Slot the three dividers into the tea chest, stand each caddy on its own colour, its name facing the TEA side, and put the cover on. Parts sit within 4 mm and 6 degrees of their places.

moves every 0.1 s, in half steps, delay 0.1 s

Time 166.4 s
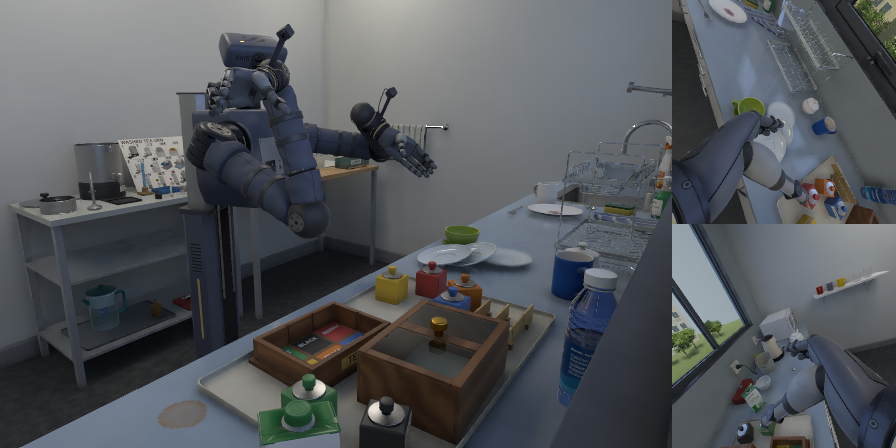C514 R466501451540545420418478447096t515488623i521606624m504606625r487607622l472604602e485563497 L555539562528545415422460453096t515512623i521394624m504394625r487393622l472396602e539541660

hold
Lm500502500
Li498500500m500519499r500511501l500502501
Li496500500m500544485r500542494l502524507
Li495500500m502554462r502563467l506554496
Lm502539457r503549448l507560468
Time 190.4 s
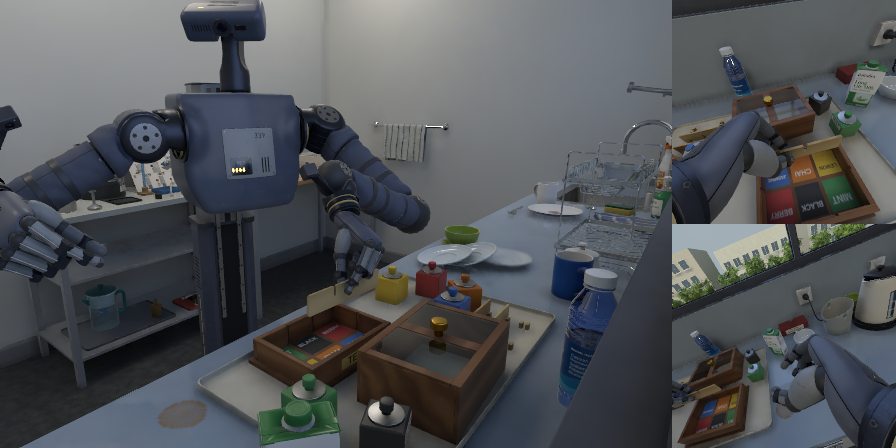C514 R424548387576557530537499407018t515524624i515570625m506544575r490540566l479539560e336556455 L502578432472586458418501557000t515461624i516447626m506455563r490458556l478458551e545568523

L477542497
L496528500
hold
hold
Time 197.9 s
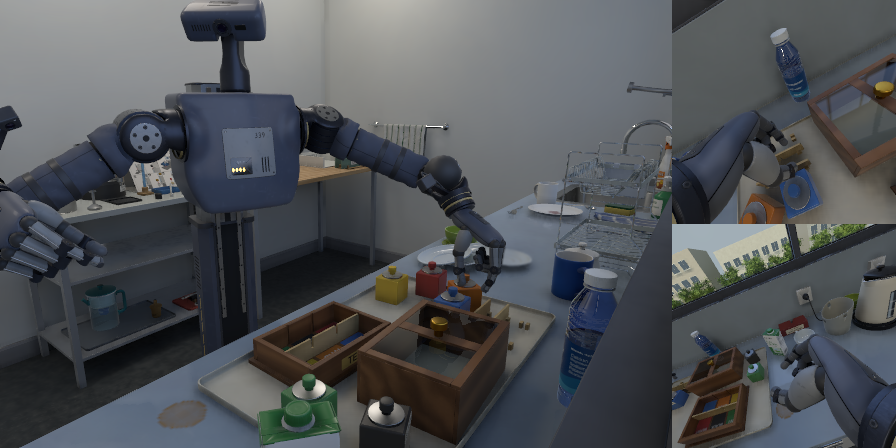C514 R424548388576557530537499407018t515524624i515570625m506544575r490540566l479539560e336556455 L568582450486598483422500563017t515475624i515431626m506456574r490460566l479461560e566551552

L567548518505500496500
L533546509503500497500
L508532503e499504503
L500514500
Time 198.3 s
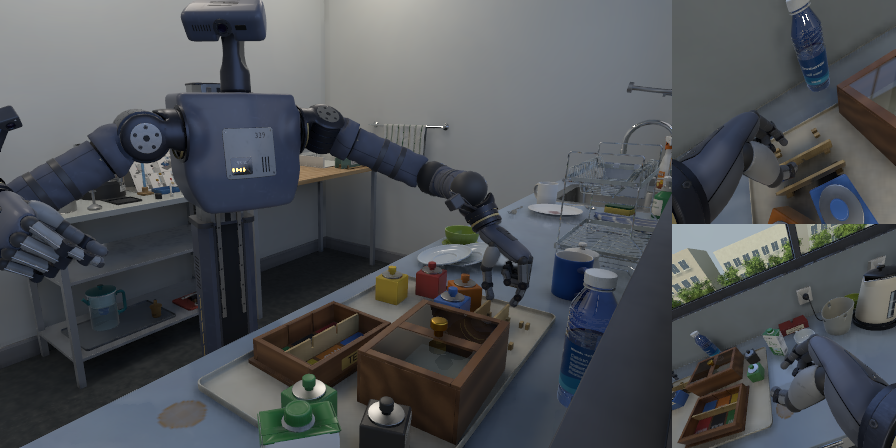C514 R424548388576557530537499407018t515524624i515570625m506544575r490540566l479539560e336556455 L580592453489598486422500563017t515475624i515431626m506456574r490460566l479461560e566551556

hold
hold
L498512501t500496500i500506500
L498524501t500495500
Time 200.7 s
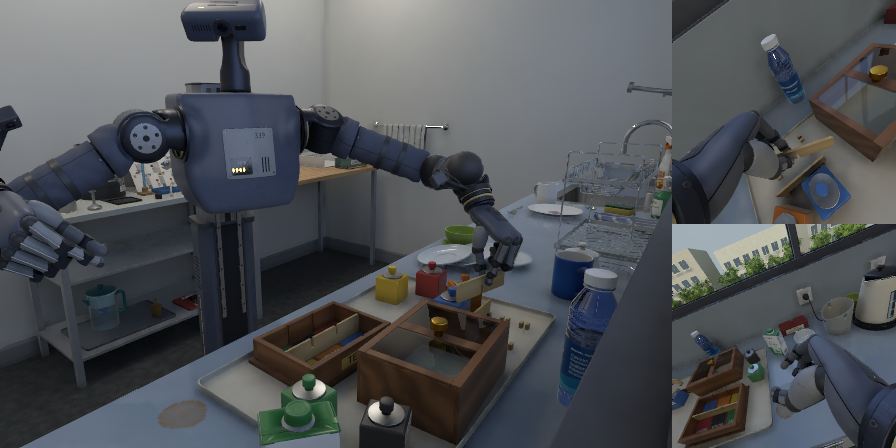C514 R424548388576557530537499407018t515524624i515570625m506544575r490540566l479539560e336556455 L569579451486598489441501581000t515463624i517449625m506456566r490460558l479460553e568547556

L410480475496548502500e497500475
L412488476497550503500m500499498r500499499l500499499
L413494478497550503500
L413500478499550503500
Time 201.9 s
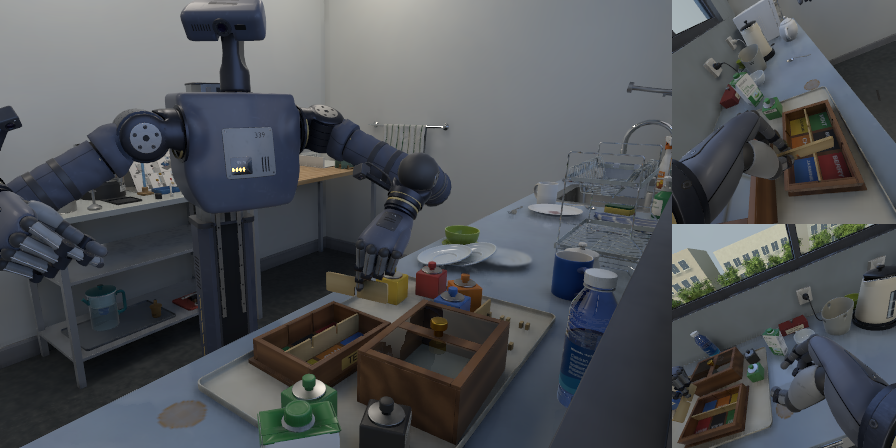C514 R424548387576557530537499407018t515524624i515570625m506544575r490540566l479539560e336556455 L509578435478597507547504588000t515463624i517449625m506455563r490458556l478458551e558551527

L465548492499520503500
L488538499501510502500
L500520500500504500500
hold
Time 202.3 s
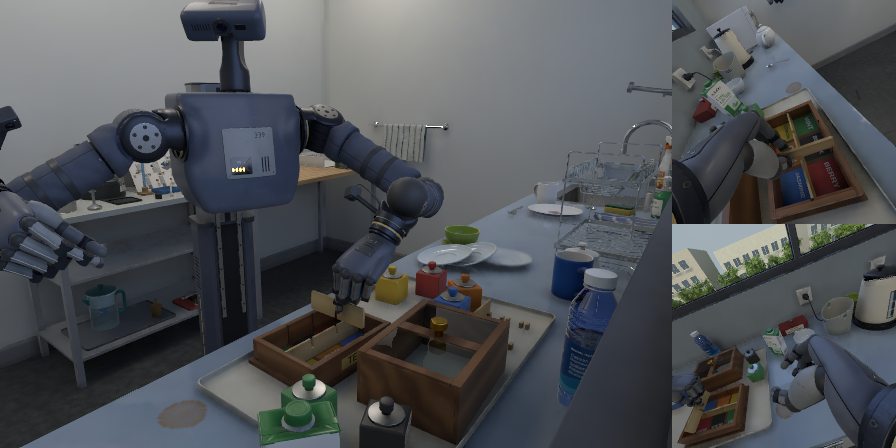C514 R424548387576557530537499407018t515524624i515570625m506544575r490540566l479539560e336556455 L503587434478597510558505581000t515463624i517449625m506455563r490458556l478458551e553556521

hold
L499500498503498503500
L500502496508496503500t502489497i501510497r500499500
L500502496511496504500
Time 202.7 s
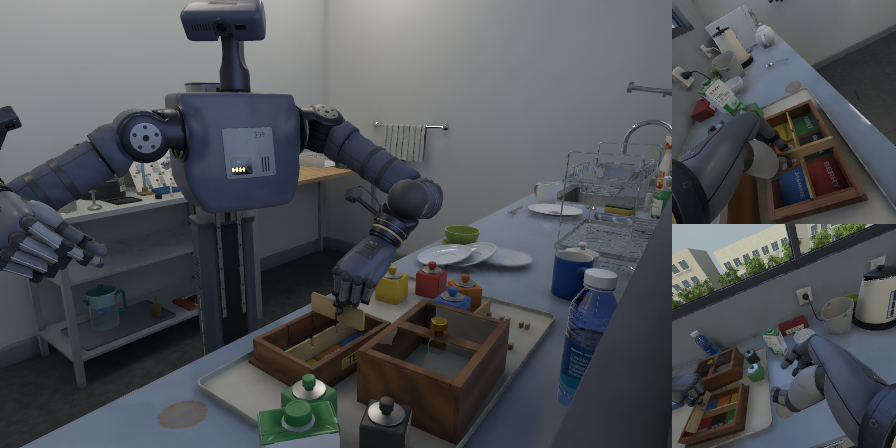C514 R424548388576557530537499407018t515524624i515570625m506544575r490540566l479539560e336556455 L503588433477597512558504582000t515463624i517449625m506455563r490458556l478458551e553556521

L501502497511498504500
hold
hold
hold
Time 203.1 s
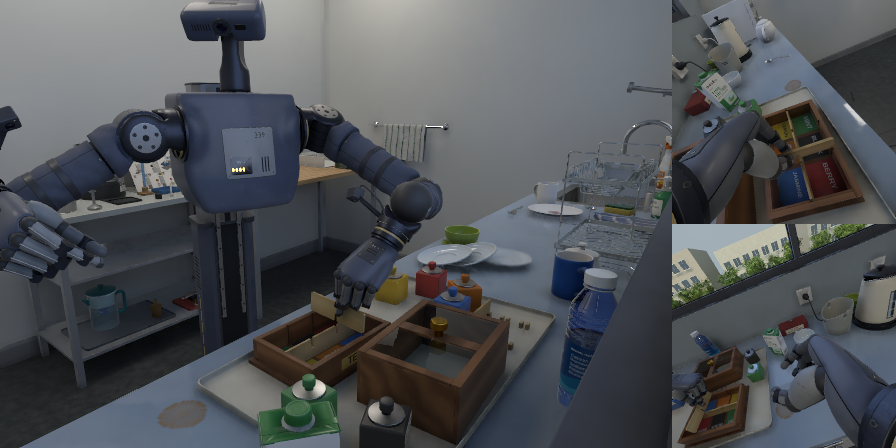C514 R424548387576557530537499407018t515524624i515570625m506544575r490540566l479539560e336556455 L503588433475595517556501583000t515464625i517450625m506455563r490457556l478458550e552556519

L499500498506498499500
L500504496511498500500
L500510496510500502500
L502514499
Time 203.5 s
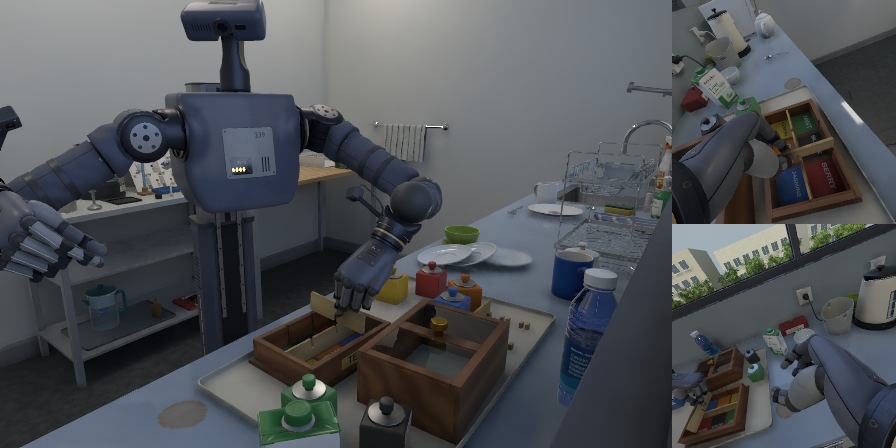C514 R424548387576557530537499407018t515524624i515570625m506544575r490540566l479539560e336556455 L503588433474594521556497583000t515464625i517450625m506455563r490457556l478458550e551555517

hold
L501504502497500499500
L498504501496500495500t503489496i501508497
L498506501494500492500e508496507
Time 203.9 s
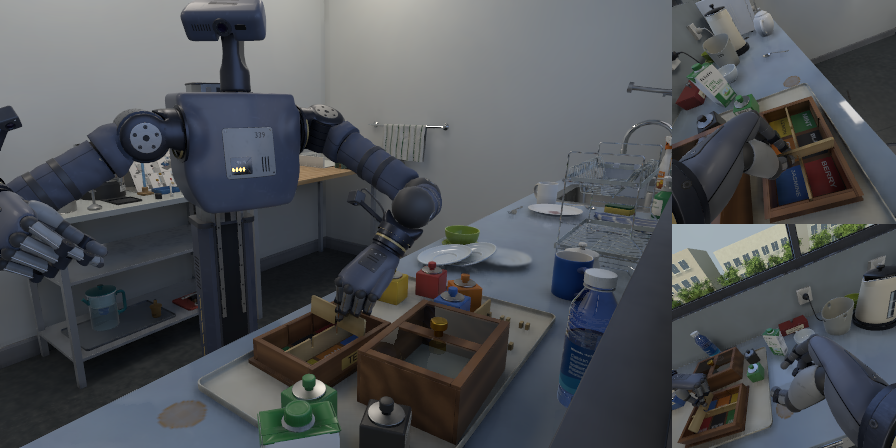C514 R424548388576557530537499407018t515524624i515570625m506544575r490540566l479539560e336556455 L503590433474594521556496583000t515464625i517450625m506455563r490457556l478458550e550556517

L499506503492500493500
L499504503493500494500
hold
hold
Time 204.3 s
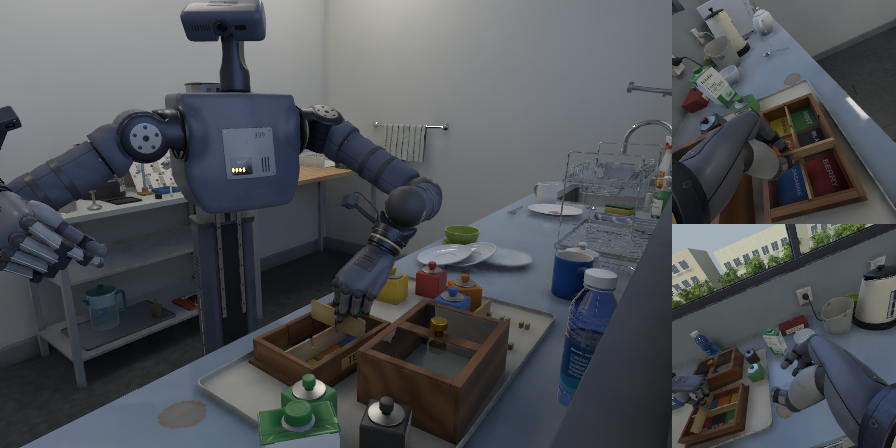C514 R424548388576557530537499407018t515524624i515570625m506544575r490540566l479539560e336556455 L503592433479596517556497583000t515465624i517451625m506455563r490457556l478458550e551556518

hold
L498502501501500497500
L498508501500500496500
L498510501499500494500i501506498
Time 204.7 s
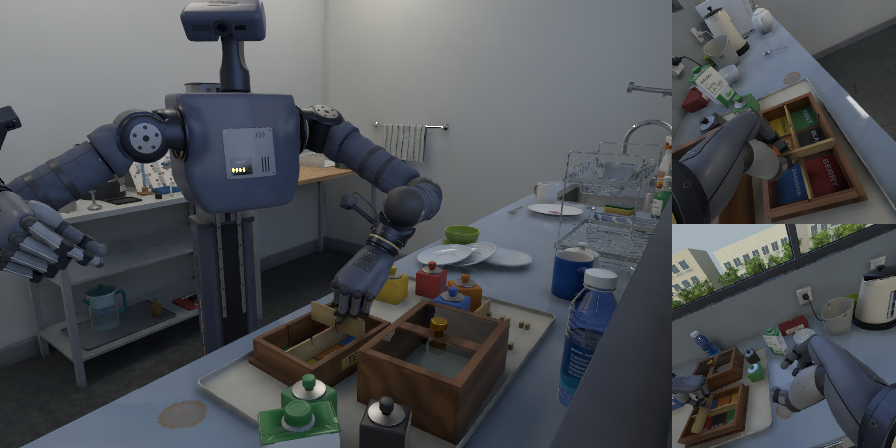C514 R424548387576557530537499407018t515524624i515570625m506544575r490540566l479539560e336556455 L503592433481597517556496583000t515465624i517451625m506455563r490457556l478458550e551555518

L498510501498500495500
L498510501496500495500
L498512501496500495500
L498512501497500493500
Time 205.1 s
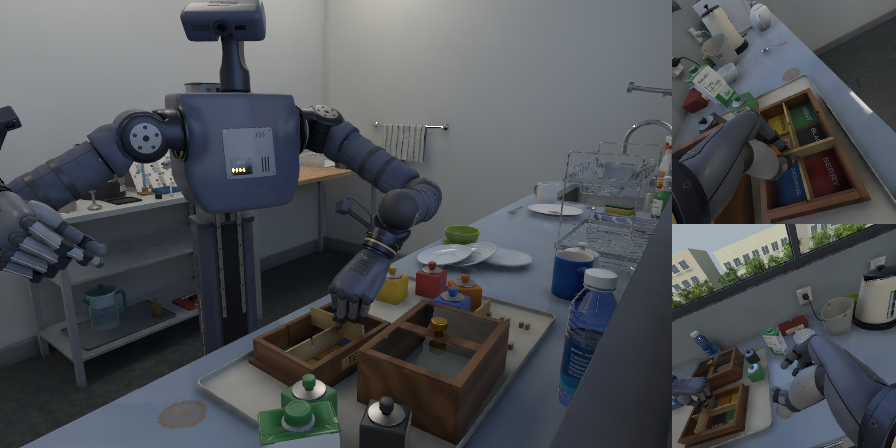C514 R424548387576557530537499407018t515524624i515570625m506544575r490540566l479539560e336556455 L502595433484598515556496583000t515464624i517450625m506455563r490457556l478458550e551556518

L498510501497500493500
L500510500496500495500
L501510502497500497500
L501512502
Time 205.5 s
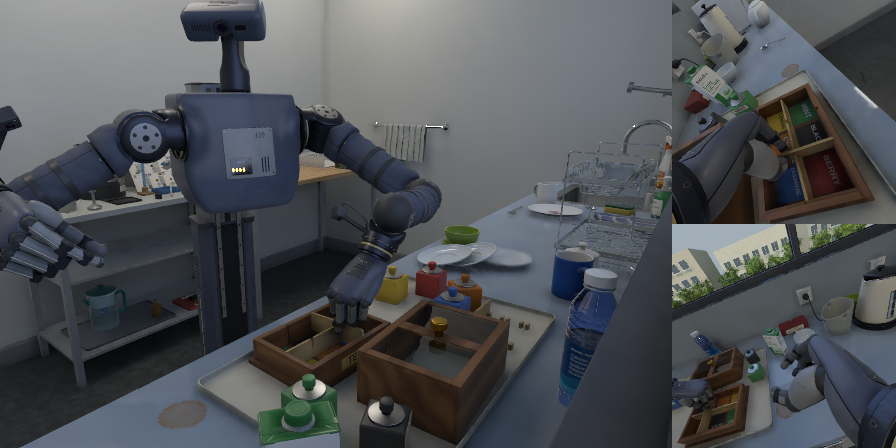C514 R424548388576557530537499407018t515524624i515570625m506544575r490540566l479539560e336556455 L502597433489599513556496583000t515464624i517450625m506455563r490457556l478458550e551557519

L500512500499500498500
L500510500
hold
L500502500
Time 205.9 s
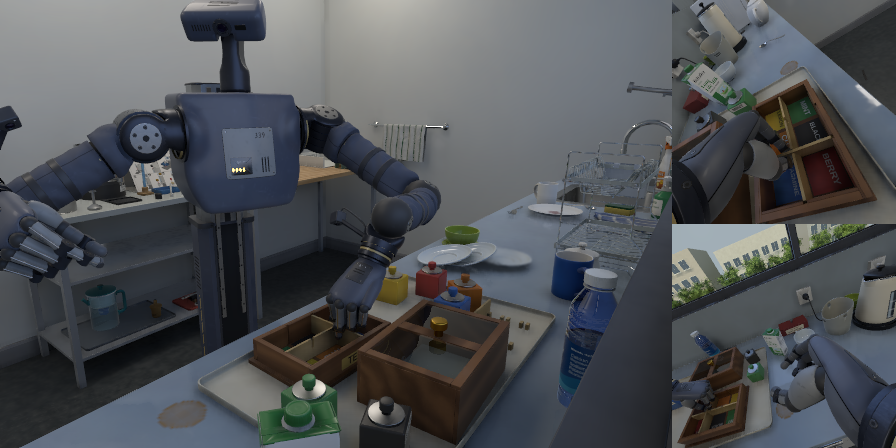C514 R424548388576557530537499407018t515524624i515570625m506544575r490540566l479539560e336556455 L502599433490599512556496583000t515464624i517450625m506455563r490457556l478458550e551558520

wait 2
Lt501493498i500504499
Lt500499500i500501500
L500500500t500501500i500499500
Lt500503500i499498501
Lt500503500i499496501
Lt501506500i499489501m500501502r500501502l500501501
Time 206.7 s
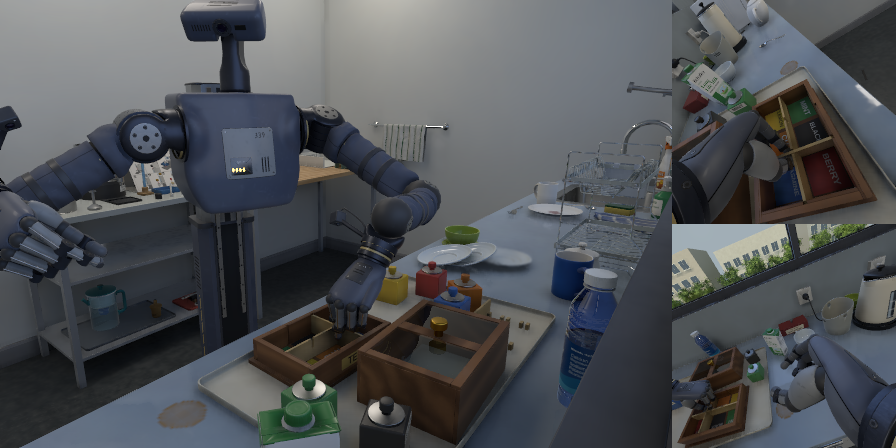C514 R424548387576557530537499407018t515524624i515570625m506544575r490540566l479539560e336556455 L502599433490599512556496583000t515467625i517449626m506455563r490457556l478458550e551558520

Lt500514500i498481500m500501506r500503503l500501503
Lt500517499i499479499m500502507r500502506l501502506
Lt500511499m500500503r500501505l501501504
Lt500503500m500500502
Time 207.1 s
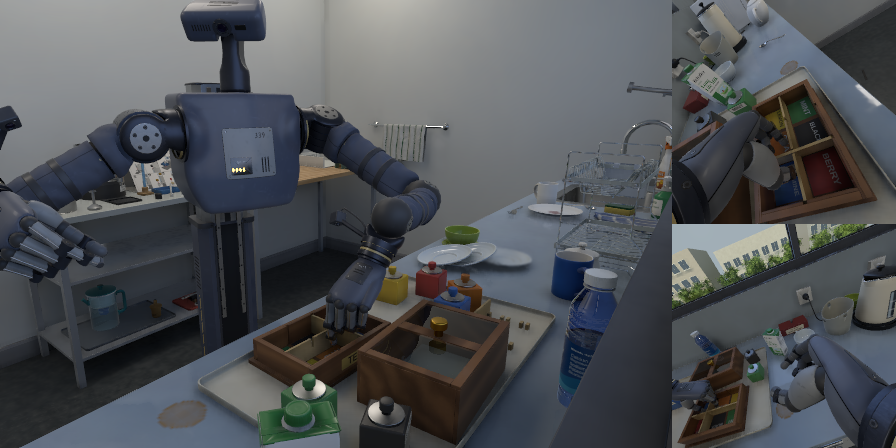C514 R424548387576557530537499407018t515524624i515570625m506544575r490540566l479539560e336556455 L502599433490599512556496583024t515482624i515428626m507457569r490460561l478460555e551558520

Lt500498500m500500504r500500502l500500502
Lm500500505r500500502
Lt500499500r500500502
Lr500500502l500500502
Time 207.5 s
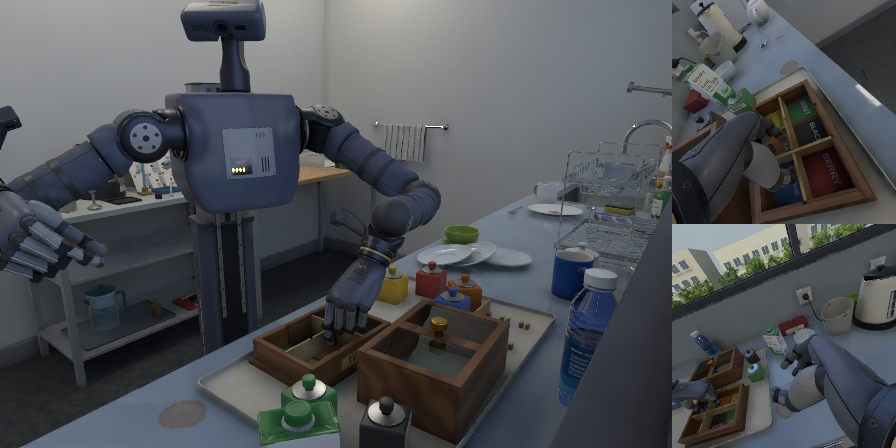C514 R424548387576557530537499407018t515524624i515570625m506544575r490540566l479539560e336556455 L502599433490599512556496583026t515482624i515424625m507457574r490460564l478460558e551558520

L500496500r500500502
L500492500
L500484500l501501501
L500472500
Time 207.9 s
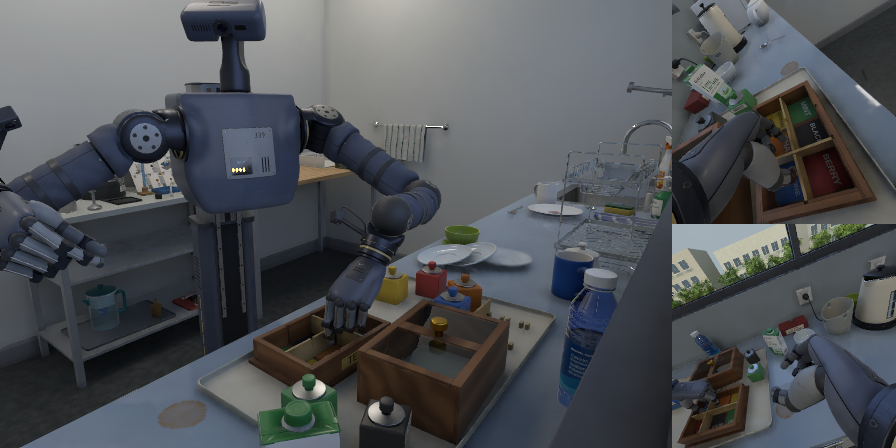C514 R424548387576557530537499407018t515524624i515570625m506544575r490540566l479539560e336556455 L502598433490599512556496583027t515482624i515424625m506457574r490460566l478460559e551557519

L503458501501492502500
L509448505502478505500
L519446509504464509500
L532450516505452511500
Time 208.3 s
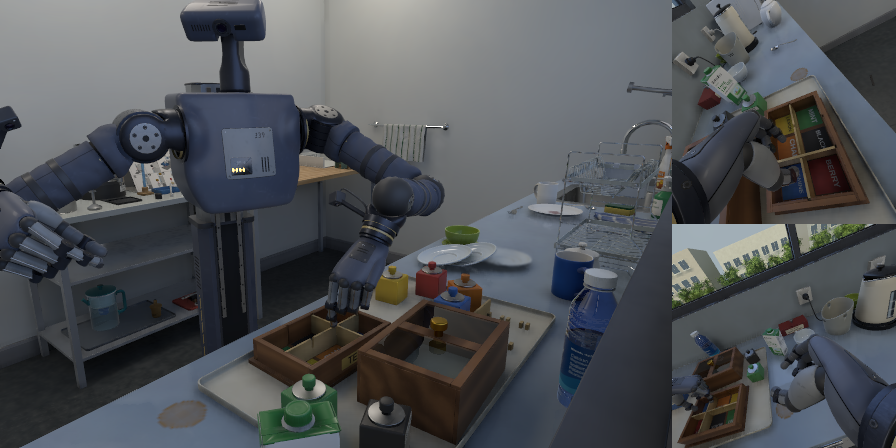C514 R424548387577557530537499407018t515524624i515570625m506544575r490540566l479539560e336556455 L504587434484598511542496591027t515482624i515424625m506457574r490460566l479461560e554554521

L543458522504444514500e532488547
L548470524502442514500
L551480525500442515500
L551488525500440515500
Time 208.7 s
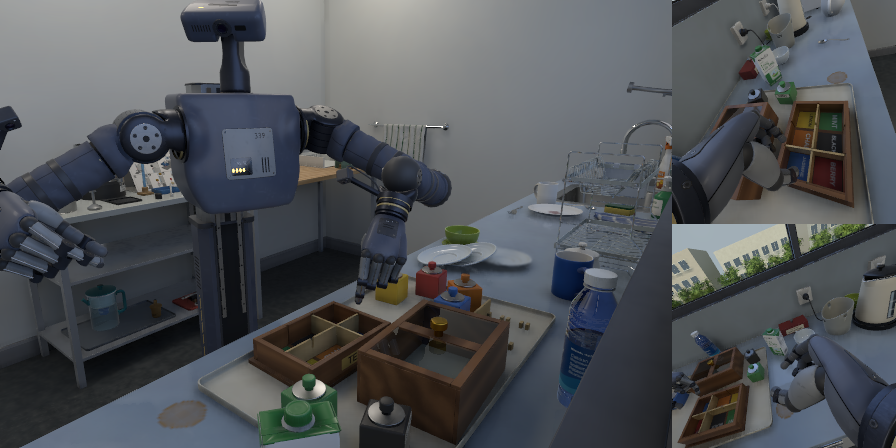C514 R424548388577557530537499407018t515524624i515570625m506544575r490540566l479539560e336556455 L514580439471596503501497600027t515482624i515424625m506457574r490460566l479461560e561553533

L549494526498440514500
L547496527496442515500
L547498527493442514500
L545500526492440512500
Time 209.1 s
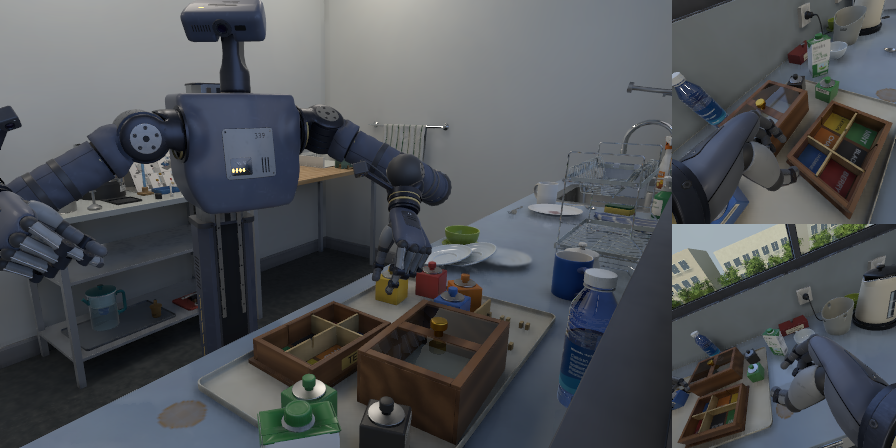C514 R424548388576557530537499407018t515524624i515570625m506544575r490540566l479539560e336556455 L524578444463591484457498590027t515482624i515424625m506457574r490460566l479461560e563555546

L545502526492440512500
L545502526490440511500
L543502527489440509500
L543502527489440509500e493516527
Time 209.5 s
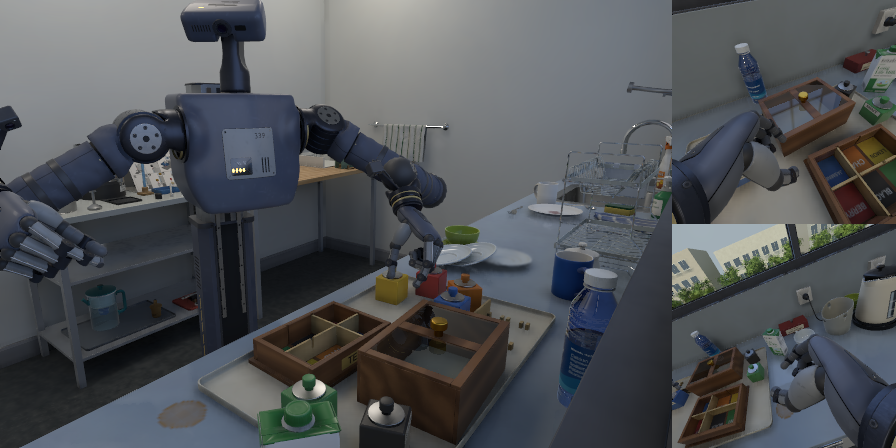C514 R424548387576557530537499407018t515524624i515570625m506544575r490540566l479539560e336556455 L533578448467587464425499567027t515482624i515424625m506457574r490460566l479461560e562558553

L543500527488442508500
L545502526486442504500
L545502528486440504500
L548502529486440502500
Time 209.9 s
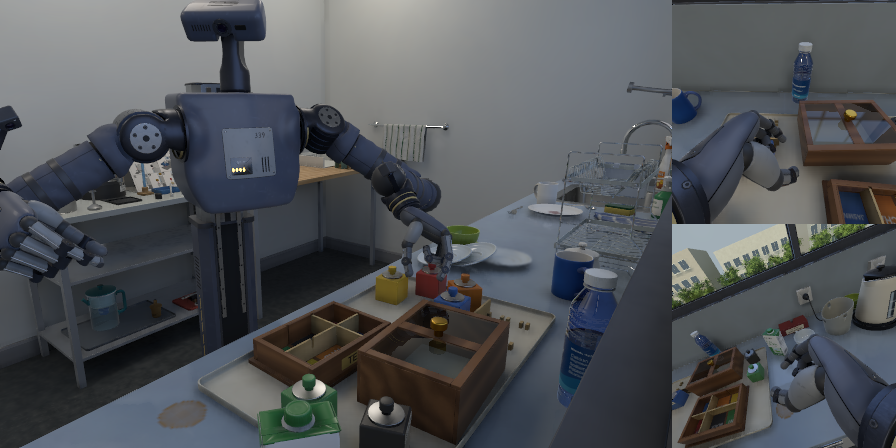C514 R424548388576557530537499407018t515524624i515570625m506544575r490540566l479539560e336556455 L544578453483581444404500528027t515482624i515424625m506457574r490460566l479461560e560563558

L547506527485444500500
L546510525487450499500e487518499
L540514521490460498500
L525520513495476498500
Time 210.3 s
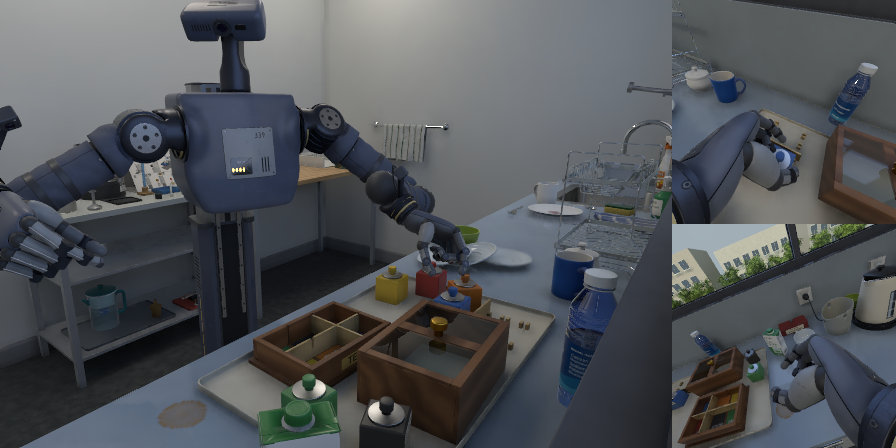C514 R424548388576557530537499407018t515524624i515570625m506544575r490540566l479539560e336556455 L555579459508574433401500488027t515482624i515424625m506457574r490460566l479461560e556568559

L510520507497488499500
L503510501
hold
hold
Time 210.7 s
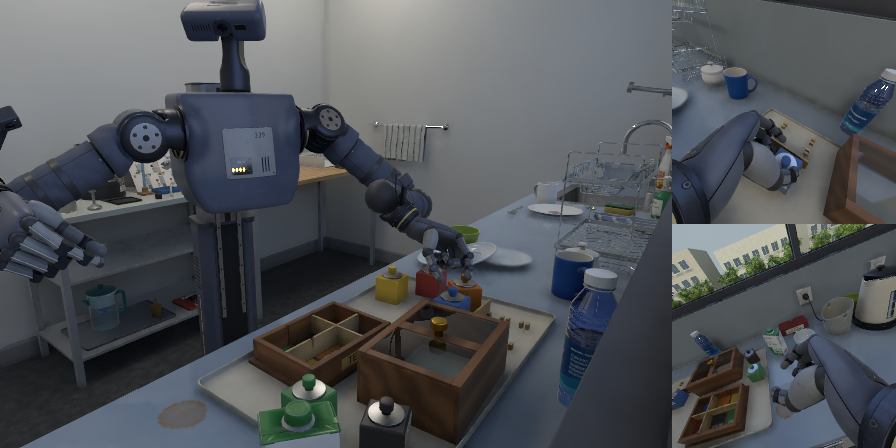C514 R424548388576557530537499407018t515524624i515570625m506544575r490540566l479539560e336556455 L557582460514572433402500480027t515482624i515424625m506457574r490460566l479461560e554570559

hold
L498510501t500496500i500504500
L500522500
L500528500501498502500t500496500i500504500
L500528500t500496500i500504500
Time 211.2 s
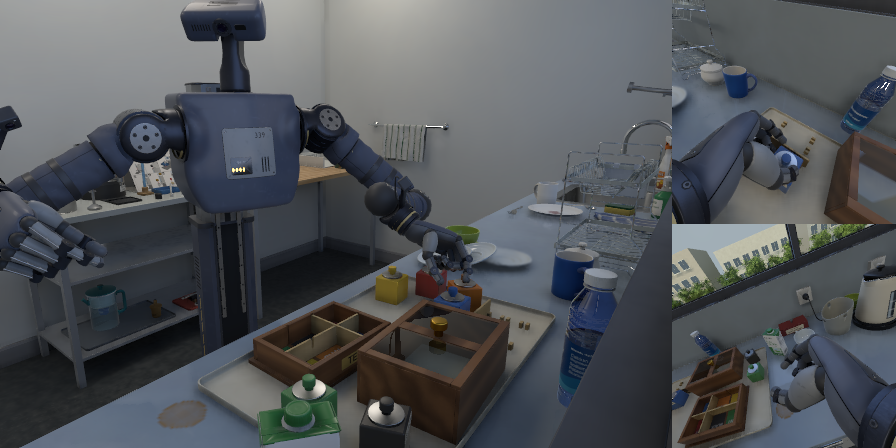C514 R424548388576557530537499407018t515524624i515570625m506544575r490540566l479539560e336556455 L557585460514573433402500480022t515479624i515427625m507457574r490460566l479461560e554571560

L500524500i500504500
L501516502t500496500i500504500
Lt500496500i500504500
Lt500496500i500504500
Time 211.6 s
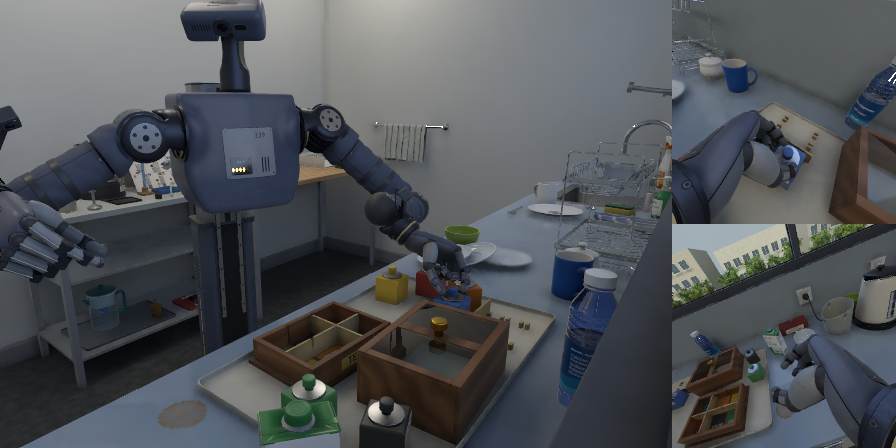C514 R424548388576557530537499407018t515524624i515570625m506544575r490540566l479539560e336556455 L557590460514573433402500479015t515475624i515432625m507457574r490460566l479461560e552572561

L500500500t500499500i500501500
Lt500496499i500505499m500500498r500500498l500500498
Li500503499m500500497r500500497
Lm500500497r500500497l501500497
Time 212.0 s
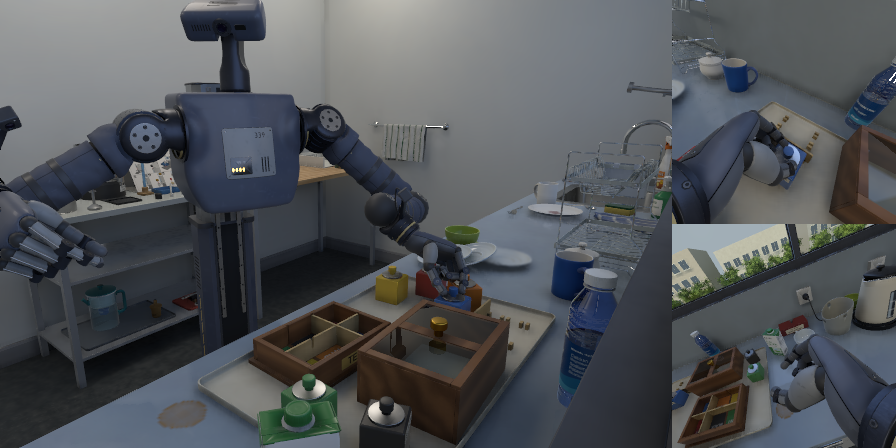C514 R424548387576557530537499407018t515524624i515570625m506544575r490540566l479539560e336556455 L557590460514573433402500479010t516472624i515436625m507456572r490460564l479461558e552572561

Lm500500497r500500497
L500498500t499497500i500503500m500500497r500500497l501499498
L500482500m500500497l500499498
L498466501500504500500t500498500r500499498e513486494
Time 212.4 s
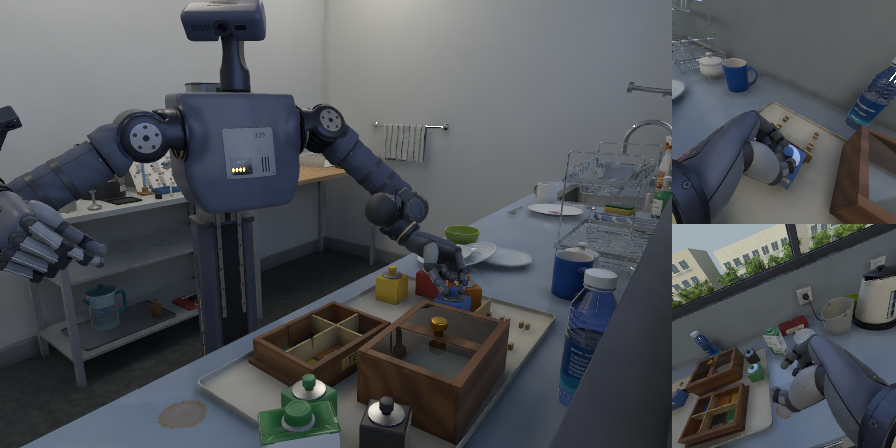C514 R424548388576557530537499407018t515524624i515570625m506544575r490540566l479539560e336556455 L557589460514573433402500479007t515469624i515438625m507456569r490460561l479460556e552572561

L490466502500518500500t500497499i500503499l500499499e521476512
L481474506500532500500t501496499i501504499m500500499r500499499e524466538
L474482510500546500500t501496499i501504499m500499498r500499499l500500499
L475490512500544500500t500499501i500500501m499500507r500501506l500502505
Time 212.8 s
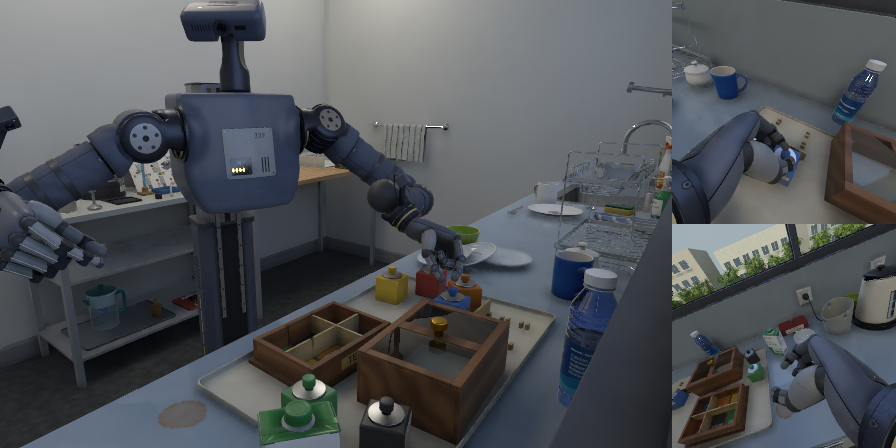C514 R424548387576557530537499407018t515524624i515570625m506544575r490540566l479539560e336556455 L554583461503573432400500496002t515466623i516442624m507456567r490459560l479459554e556568564

Li499499502
L498500501500506500500t499500501i499500501
Lt499497500i500504500
Lt500496500i501505500
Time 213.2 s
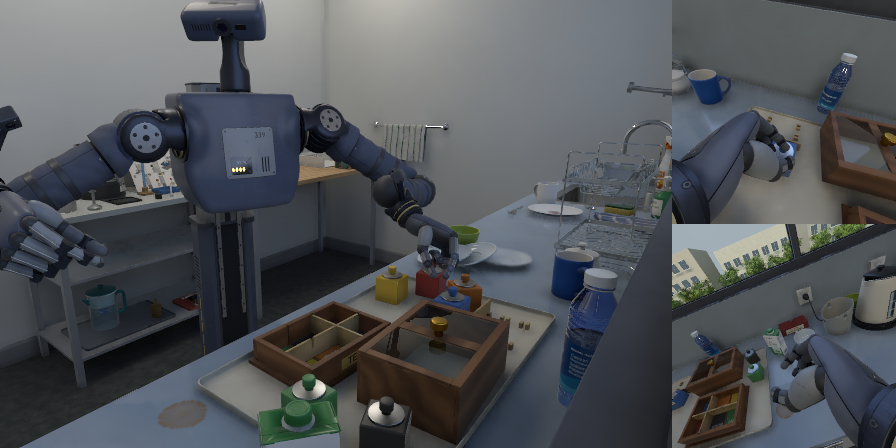C514 R424548387576557530537499407018t515524624i515570625m506544575r490540566l479539560e336556455 L551582462492573432401500511001t515465624i516442625m506456574r490460566l479461559e559562571

Li500505500
Li500504500
L500490500t500508501i499491500
L502476499501502502500
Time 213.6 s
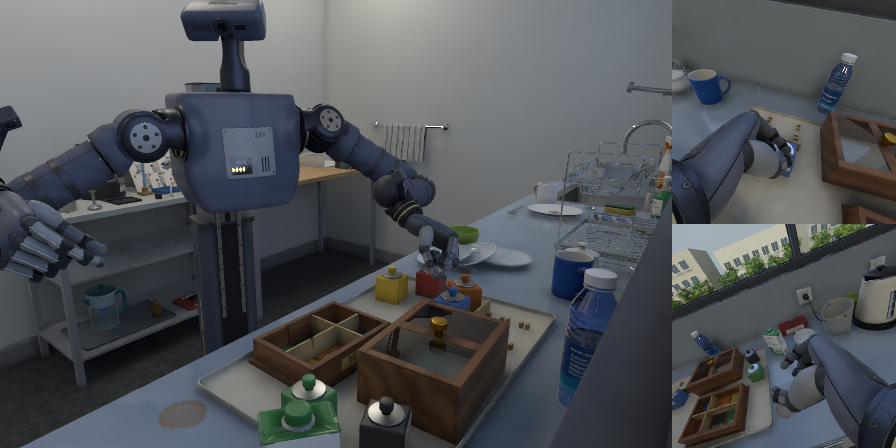C514 R424548388576557530537499407018t515524624i515570625m506544575r490540566l479539560e336556455 L551581462492573432401500511000t515463624i516445626m506456574r490460566l479461559e559562571

L518472496508508507500t500507500
L541476494516518515500
L558484491523526522500
L566492490528532527500
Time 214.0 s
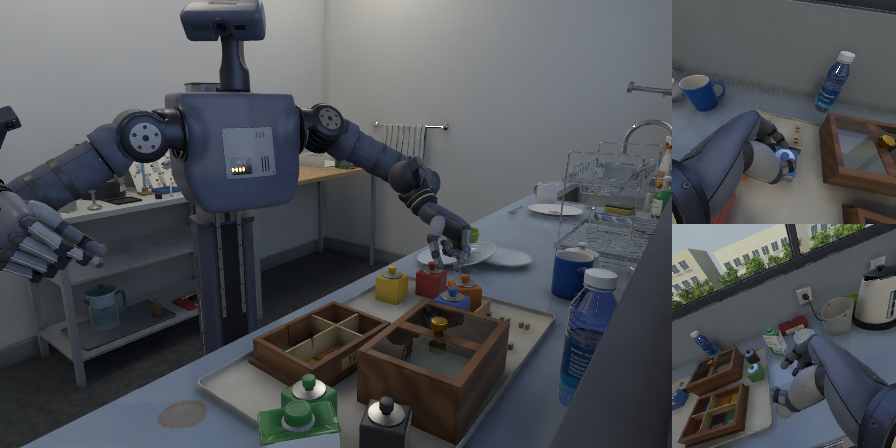C514 R424548388577557530537499407018t515524624i515570625m506544575r490540566l479539560e336556455 L557577461480577440402491520008t515470624i515437626m506456575r490460566l479461559e562557571

L565502488530536528500
L558514487532538527500
L544530486533540525500
L533544490534540522500
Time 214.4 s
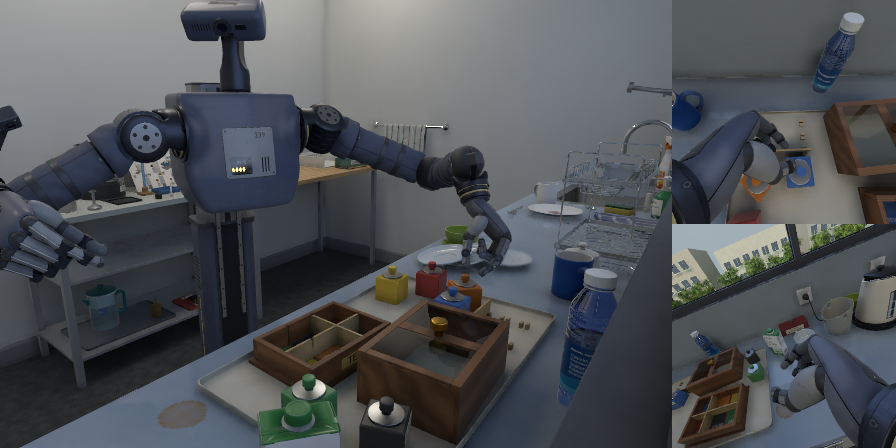C514 R424548388576557530537499407018t515524624i515570625m506544575r490540566l479539560e336556455 L569579460451581468415464540008t515470624i515437626m506456575r490460566l479461559e566549566

L522552490532538518500
L514554492528534514500
L506546495521526508500
L502534499512514503500
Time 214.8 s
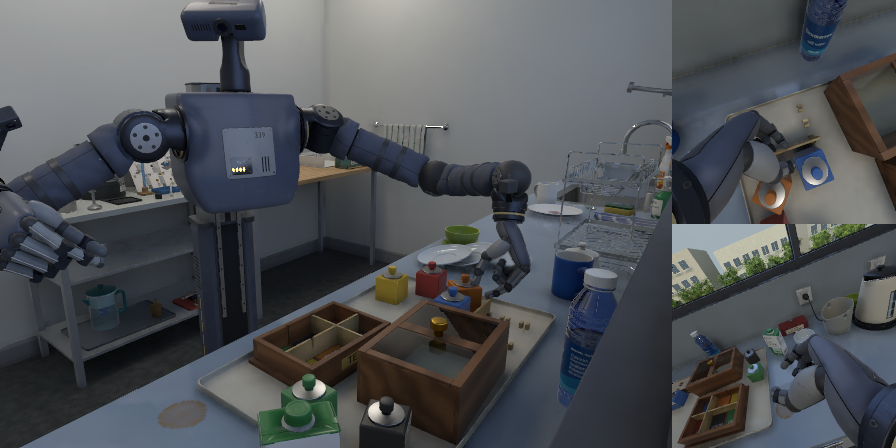C514 R424548387576557530537499407018t515524624i515570625m506544575r490540566l479539560e336556455 L573590459436577502434444550008t515470624i515437626m506456575r490460566l479461559e566550550

L501522502505506502500
L501510502502502499500
hold
L500498500
